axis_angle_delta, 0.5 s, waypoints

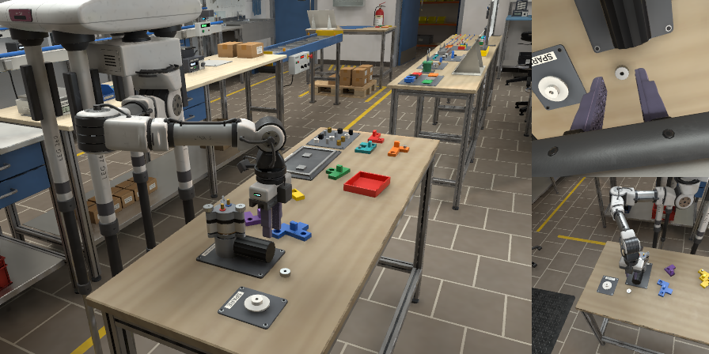R 716 -85 116, -1 -1 -100, -17 99 -1, 33. Base. Camera 1315 -788 628, -60 70 -39, 76 64 -4

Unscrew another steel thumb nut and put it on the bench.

position: -4.6 0.1 4.7; rotation: 0.00 0.00 -1.00 52.5
base: 0.0 0.0 0.0
